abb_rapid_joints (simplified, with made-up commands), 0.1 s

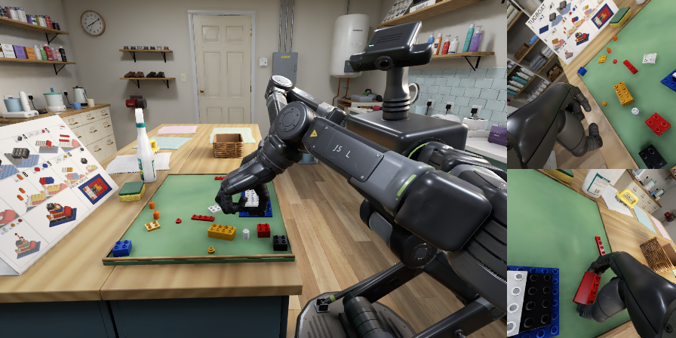R joints 130 37 -118 133 -107 91 -50, 422 -180 27, 0 0 -100, 79 -61 0, 58, tips 16 11 125, 24 84 126, 7 84 125, -10 40 59, -21 40 54. L joints 111 58 -82 121 75 -78 51, 484 192 114, 1 0 -100, -97 24 -1, 12, tips 17 -27 106, 17 -66 107, 6 -43 74, -10 -40 66, -22 -39 59. Torso joints 188. Base. Camera 513 646 392, -11 -93 -35, -99 11 1
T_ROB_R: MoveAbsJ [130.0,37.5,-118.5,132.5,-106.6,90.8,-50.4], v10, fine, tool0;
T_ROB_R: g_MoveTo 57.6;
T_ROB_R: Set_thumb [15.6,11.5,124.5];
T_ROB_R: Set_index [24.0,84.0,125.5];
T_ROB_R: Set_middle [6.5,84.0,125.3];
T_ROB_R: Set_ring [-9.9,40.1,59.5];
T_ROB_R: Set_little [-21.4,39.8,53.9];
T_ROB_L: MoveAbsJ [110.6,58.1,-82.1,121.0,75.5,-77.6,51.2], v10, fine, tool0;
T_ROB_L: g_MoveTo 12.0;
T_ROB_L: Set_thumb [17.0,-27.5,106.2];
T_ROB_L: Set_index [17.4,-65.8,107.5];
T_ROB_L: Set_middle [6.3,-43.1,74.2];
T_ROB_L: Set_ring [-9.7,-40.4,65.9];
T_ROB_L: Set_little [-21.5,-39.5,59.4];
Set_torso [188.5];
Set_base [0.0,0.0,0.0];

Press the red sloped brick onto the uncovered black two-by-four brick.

T_ROB_R: MoveAbsJ [130.1,37.5,-118.4,132.4,-106.5,90.8,-50.5], v10, fine, tool0;
T_ROB_R: g_MoveTo 42.7;
T_ROB_R: Set_thumb [17.6,44.1,117.4];
T_ROB_R: Set_index [22.7,67.6,123.6];
T_ROB_R: Set_middle [6.1,66.4,121.3];
T_ROB_R: Set_ring [-9.9,41.1,56.9];
T_ROB_R: Set_little [-21.3,40.7,52.3];
T_ROB_L: g_MoveTo 11.8;
T_ROB_L: Set_thumb [17.3,-27.4,105.8];
T_ROB_L: Set_index [17.3,-65.7,107.4];
T_ROB_L: Set_middle [6.3,-43.2,74.4];
T_ROB_L: Set_ring [-9.8,-39.8,65.7];
T_ROB_L: Set_little [-21.3,-39.5,59.4];
Set_base [0.1,-0.1,0.0];
